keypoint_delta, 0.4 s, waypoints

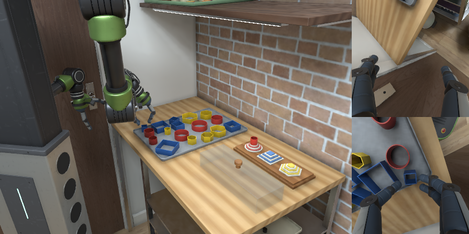R -188 622 1281, 0 100 0, -99 0 -12, 36, tips 0 -27 146, 12 26 147, -12 26 147. L -417 582 1289, 38 80 46, -42 60 -68, 126, tips 0 75 145, 12 -74 147, -12 -74 147. Base. Camera 682, -2 43 90, 100 4 0

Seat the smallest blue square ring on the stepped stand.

R499526499505499502496499500t500500500i500500500m500500500 L500500500 B500500500
